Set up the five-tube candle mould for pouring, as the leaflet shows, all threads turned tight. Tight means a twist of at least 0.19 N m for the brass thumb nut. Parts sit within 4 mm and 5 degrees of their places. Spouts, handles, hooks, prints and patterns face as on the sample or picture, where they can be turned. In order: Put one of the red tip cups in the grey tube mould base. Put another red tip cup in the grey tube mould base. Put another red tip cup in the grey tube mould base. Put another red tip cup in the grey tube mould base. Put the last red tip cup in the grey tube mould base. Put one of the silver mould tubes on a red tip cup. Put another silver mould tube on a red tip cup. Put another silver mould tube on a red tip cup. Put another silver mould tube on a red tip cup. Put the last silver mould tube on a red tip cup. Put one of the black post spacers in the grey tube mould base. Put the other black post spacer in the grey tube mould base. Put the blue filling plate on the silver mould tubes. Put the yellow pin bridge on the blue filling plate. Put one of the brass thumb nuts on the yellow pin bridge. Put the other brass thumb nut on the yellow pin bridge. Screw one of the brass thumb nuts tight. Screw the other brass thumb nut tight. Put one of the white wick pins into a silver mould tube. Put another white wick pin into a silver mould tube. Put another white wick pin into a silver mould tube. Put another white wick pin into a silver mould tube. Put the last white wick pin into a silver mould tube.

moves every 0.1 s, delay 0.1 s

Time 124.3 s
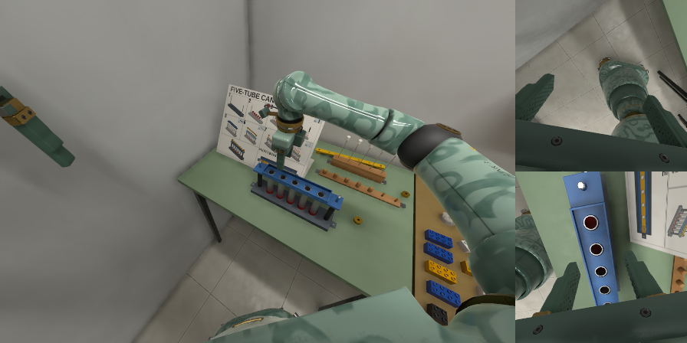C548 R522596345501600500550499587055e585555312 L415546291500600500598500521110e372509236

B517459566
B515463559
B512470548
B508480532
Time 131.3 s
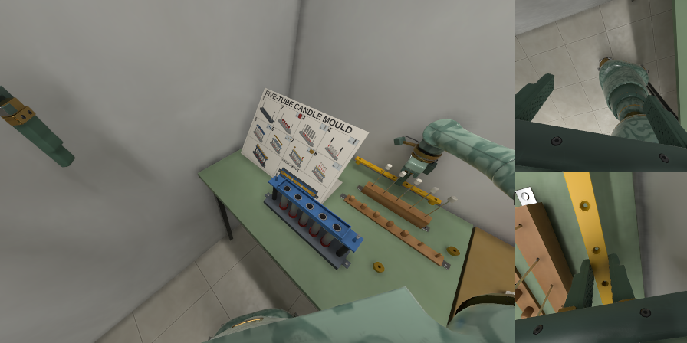C548 R638627352500600500575500566019e623556283 L415546291500600500598500521110e372509236

R500444500
R500444500
R500444500500500500500
R498444500
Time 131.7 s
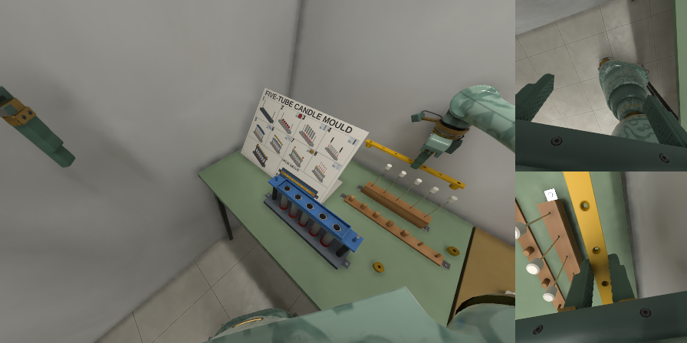C548 R638600352500600500575500566019e626547280 L415546291500600500598500521110e372509236

R493446497
R487448494
R477453490
R467461486500500500500
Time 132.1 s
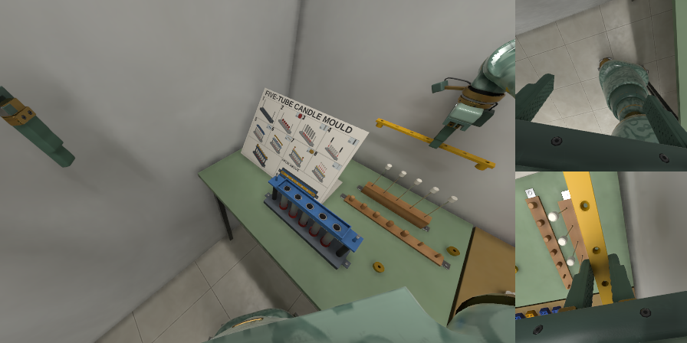C548 R635580350500600501575500566019e627542280 L415546291500600500598500521110e372509236

R459472482
R454481479
R450487478
R449490477
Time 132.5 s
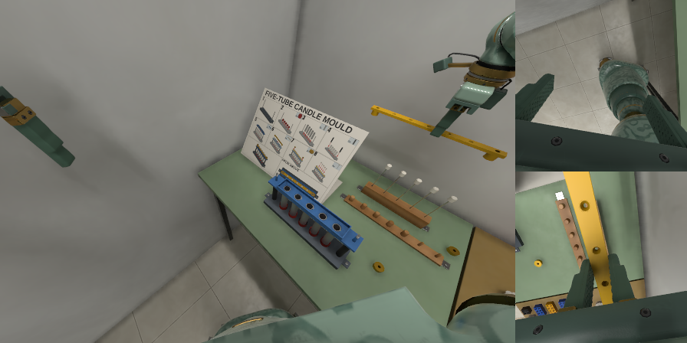C548 R619567343501600501575499566019e629538276 L415546291500600500598500521110e372509236

R449492477500500501500
R449492477
R448493477
R448494478
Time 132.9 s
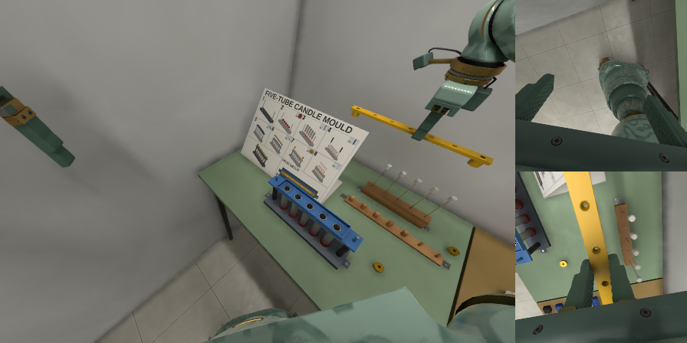C548 R598563333501600501575498566019e630536275 L415546291500600500598500521110e372509236

R448499477e494492512
R449505477
R451514478
R452523479
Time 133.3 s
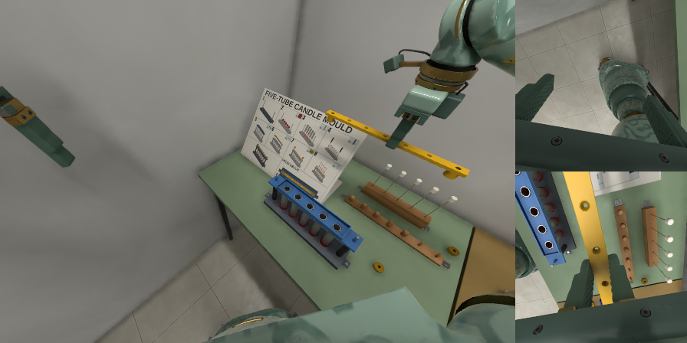C548 R576563324501600501575499566019e627533280 L415546291500600500598500521110e372509236

R456531481
R460536482
R464539483500500501500
R466540484
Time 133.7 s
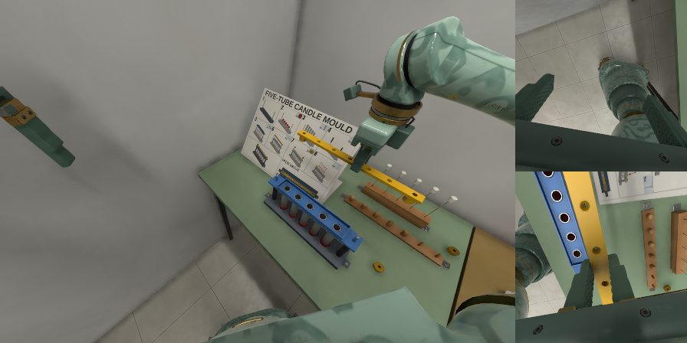C548 R558575316501600500575499566019e622536288 L415546291500600500598500521110e372509236

R470536487
R475530489
R482522491
R489514494
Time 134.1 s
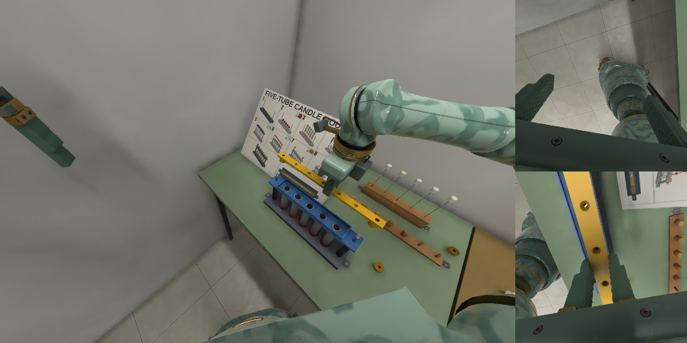C548 R545590311501600500575499566019e615543295 L415546291500600500598500521110e372509236

R495506497
R498502498
hold
hold
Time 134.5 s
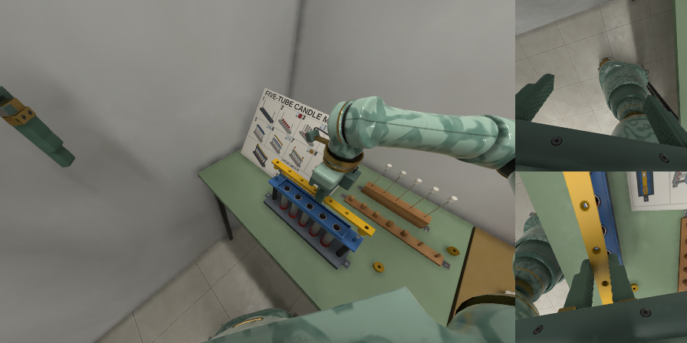C548 R542594309500600500575500566019e613546297 L415546291500600500598500521110e372509236

R500499500
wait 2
R502506500
R504512501500499499500
R504513501
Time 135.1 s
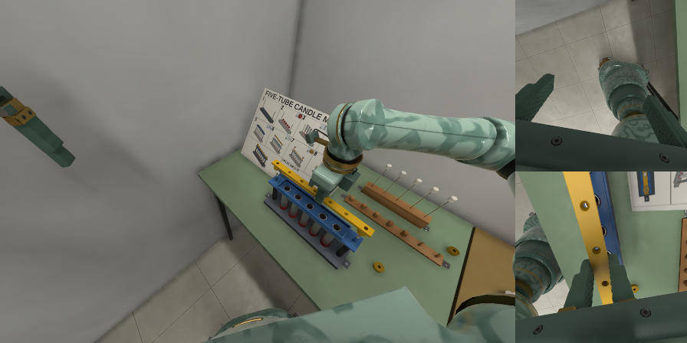C548 R543596310500600500575500566019e613546297 L415546291500600500598500521110e372509236

R502512500
R501512499
R500512499
R500511499
